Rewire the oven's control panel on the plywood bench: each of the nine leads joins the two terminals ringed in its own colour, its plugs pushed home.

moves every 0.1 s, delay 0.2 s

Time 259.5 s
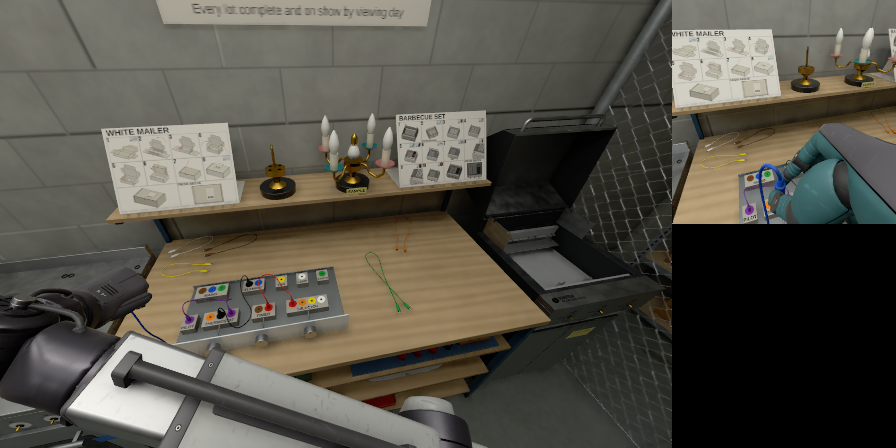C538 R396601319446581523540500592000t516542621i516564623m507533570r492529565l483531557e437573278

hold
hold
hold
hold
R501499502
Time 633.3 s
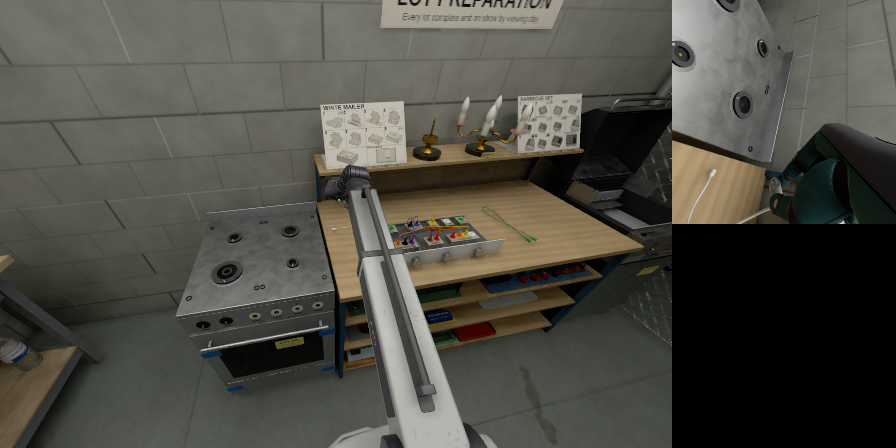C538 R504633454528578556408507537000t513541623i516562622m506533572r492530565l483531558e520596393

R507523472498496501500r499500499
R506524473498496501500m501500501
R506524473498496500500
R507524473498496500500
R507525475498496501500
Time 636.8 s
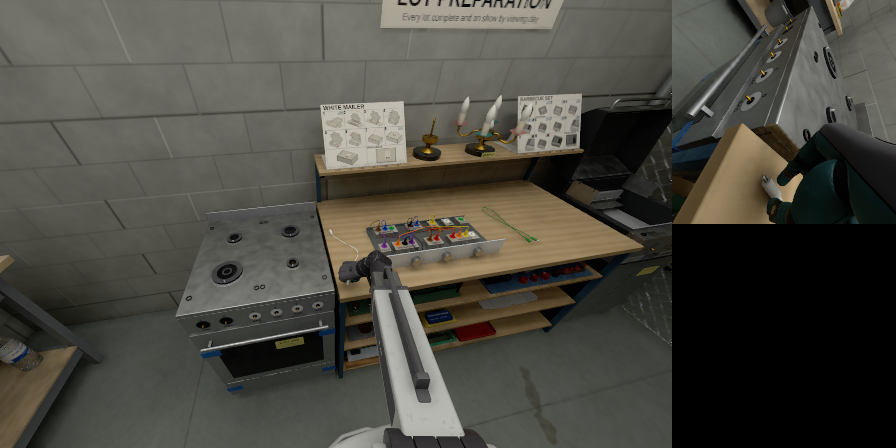C538 R513702410510591540401505512001t514534622i516567623m506534577r492530569l482531561e536647366

R500489501i500498500m500501503r500501503l500502504
R501480501i500497500m500501503r500501503l500501502
R501479501r500501503l500501502
R500485500m500500502r500500502l501500502
R500492501m500500502
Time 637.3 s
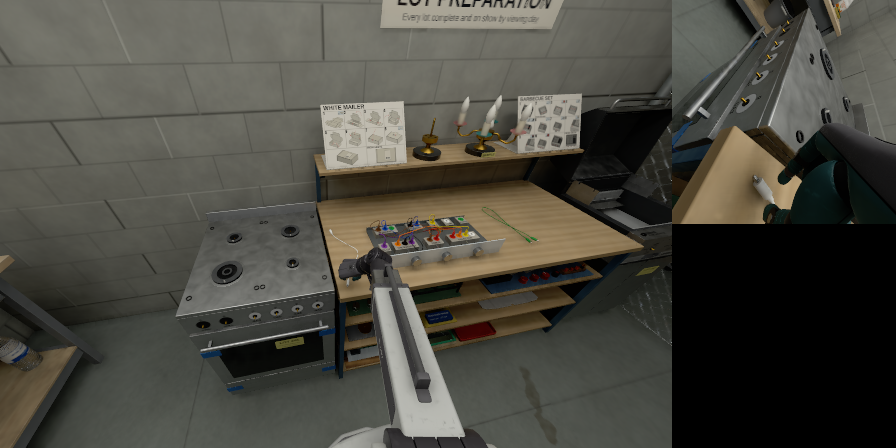C538 R513696410510591540401505512008t515528622i515567623m506536584r492531575l481532568e536642366

Rr500500501
Rl500500501
R500500500
hold
hold
hold
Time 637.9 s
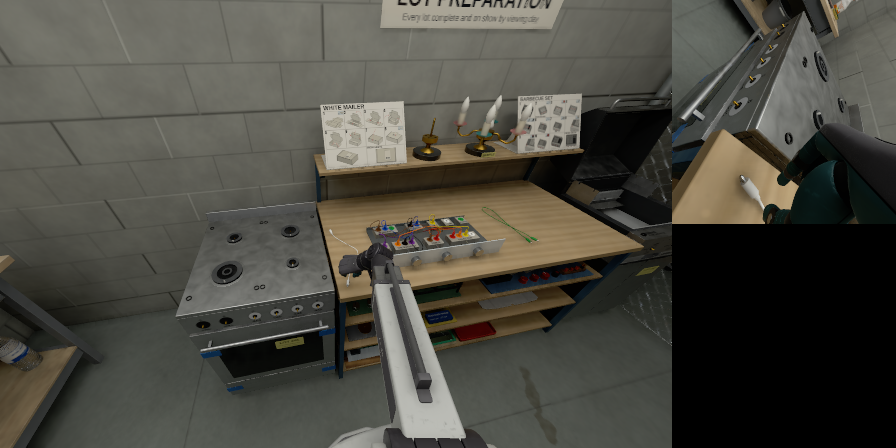C538 R513693410510591540401505512007t515528622i515566623m506536587r492532578l482532570e536640366

hold
R500500501
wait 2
B503497500
B510488500
B520476500
B529466501
B533462501
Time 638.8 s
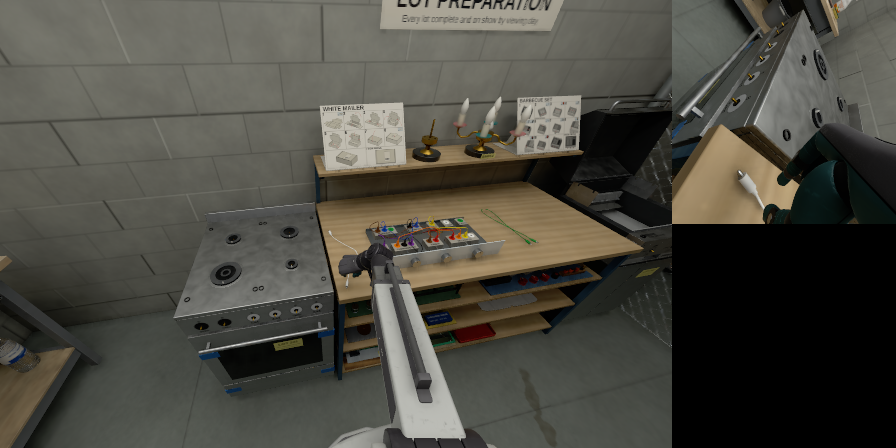C538 R515692412510591540401506512007t515528622i515566623m506536587r492532578l482532570e537640367

B533462500
B528468500
B519478500
B508490500
hold
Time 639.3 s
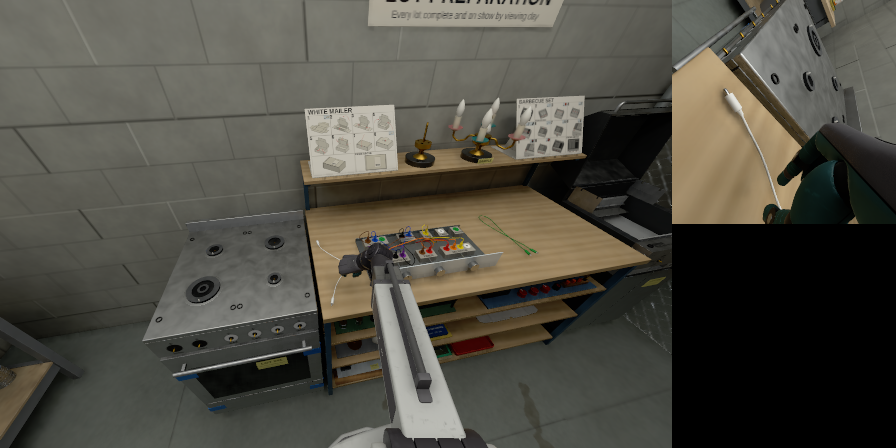C537 R511692413510591539401505514007t515528622i515566623m506536587r492532578l482532570e532639367

R498499498
hold
hold
hold
hold
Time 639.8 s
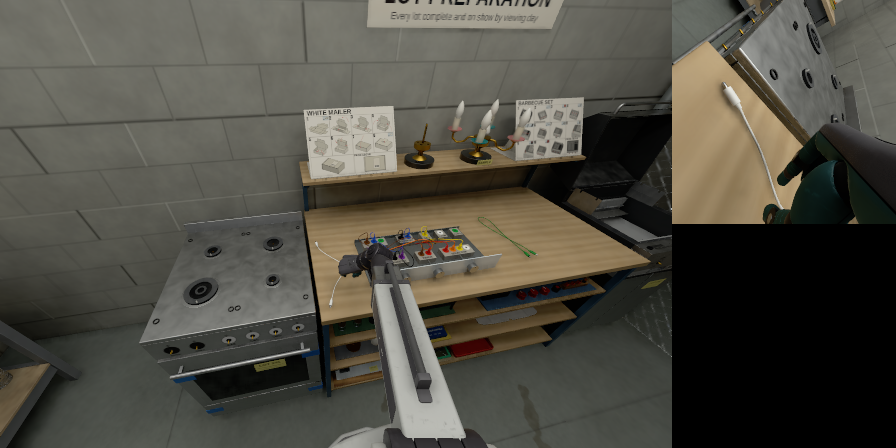C537 R518692409510591540401505512007t515528622i515566623m506536587r492532578l482532570e541639365

hold
R494500513503497501500
R486499527506495502500
R478498540508492503500
R473497548511491503500
R470497552512490504500
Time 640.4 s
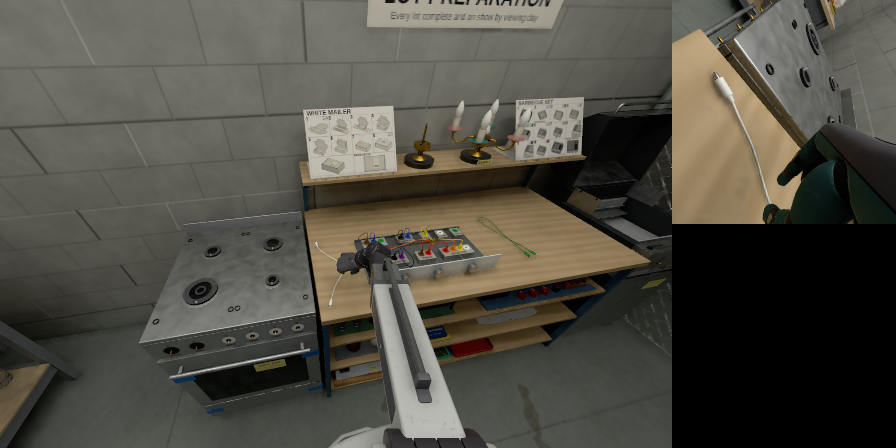C537 R515691415507590544400503509007t515528622i515566623m506536587r492532578l482532570e539640369

R469496553513491504500
R468496552513491504500
R468495551514492504500
R467495551514492504500
R467495550513493503500
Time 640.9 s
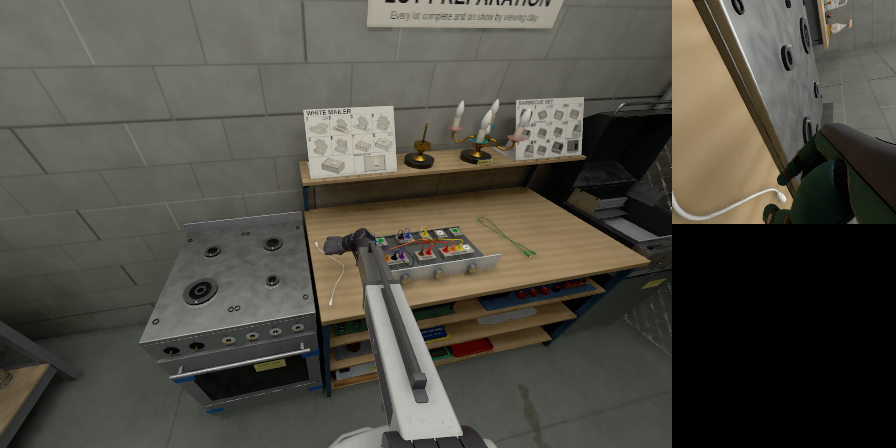C537 R497689445492577563401497490007t515528622i515566623m506536587r492532578l482532570e529645397

R470499545512494503500
R475503537511496503500
R485511523507498502500
R494515509503499501500
R499511501
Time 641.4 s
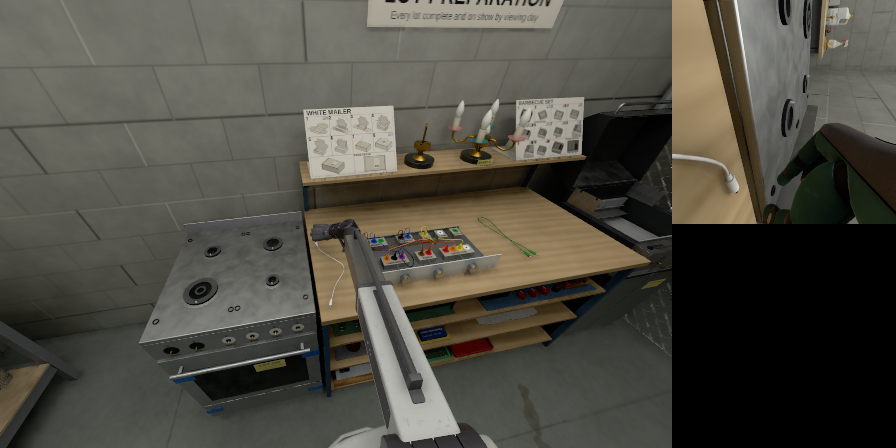C537 R481688468481562577402496480007t515528622i515566623m506536587r492532578l482532570e520652415

hold
hold
R501500501
hold
hold
R502507499502497500500
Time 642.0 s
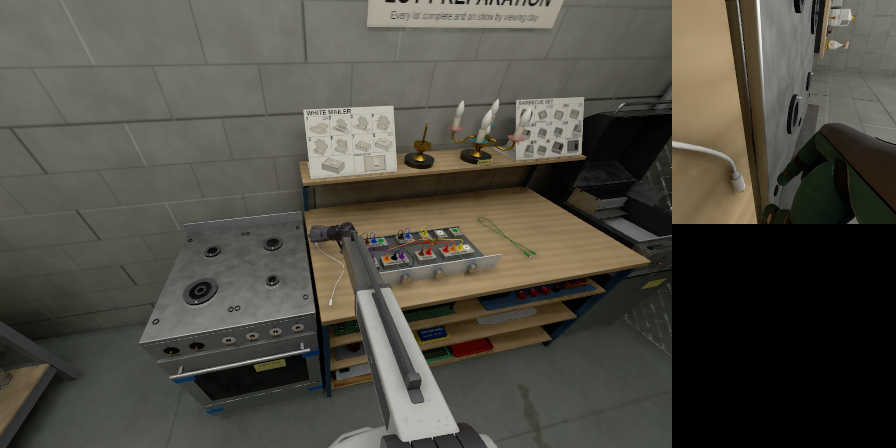C537 R480692469480560577402495479007t515528622i515566623m506536587r492532578l482532570e520655415

R503515497503495500500
R504519497503494501500
R505519497503494501500
R503515498
R501511499
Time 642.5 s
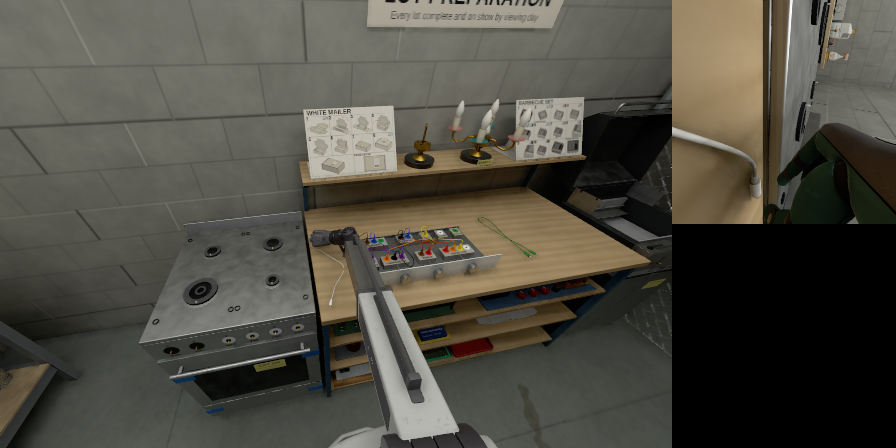C537 R481698468475557578404496472007t515528622i515566623m506536587r492532578l482532570e522660415

R500508500
R500506501
R500505500
R500505500
hold
